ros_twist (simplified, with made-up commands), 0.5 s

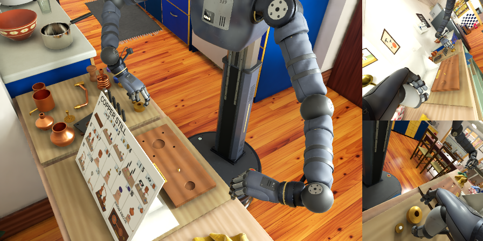R 366 -200 868, 0 0 -100, -20 98 0, 67, tips 15 6 124, 24 87 126, 6 87 125, -10 40 66, -21 39 60. L 515 412 966, 13 -49 -86, -23 83 -50, 4, tips 15 -37 124, 21 -56 125, 4 -56 126, -12 -57 122, -27 -59 109. Base. Camera 1017 637 1758, -53 -48 -70, -67 74 0

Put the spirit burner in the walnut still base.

right_twist: {linear: {x: 0.000, y: -0.001, z: -0.035}, angular: {x: 0.00, y: 0.00, z: 0.00}}
right_gripper: {position: 0.060}
right_thumb: {thumb_x: 0.000, thumb_y: 0.013, thumb_z: 0.000}
right_index: {index_x: 0.000, index_y: -0.003, index_z: 0.000}
right_middle: {middle_x: 0.000, middle_y: -0.006, middle_z: 0.000}
right_ring: {ring_x: 0.000, ring_y: 0.000, ring_z: -0.002}
right_little: {little_x: 0.000, little_y: 0.000, little_z: 0.000}
left_twist: {linear: {x: 0.000, y: 0.000, z: 0.000}, angular: {x: 0.00, y: 0.00, z: 0.00}}
left_gripper: {position: 0.004}
left_thumb: {thumb_x: 0.000, thumb_y: 0.000, thumb_z: 0.000}
left_index: {index_x: 0.000, index_y: 0.000, index_z: 0.000}
left_middle: {middle_x: 0.000, middle_y: 0.000, middle_z: 0.000}
left_ring: {ring_x: 0.000, ring_y: 0.000, ring_z: 0.000}
left_little: {little_x: 0.000, little_y: 0.000, little_z: 0.000}
cmd_vel: {linear: {x: 0.000, y: 0.000}, angular: {z: 0.000}}
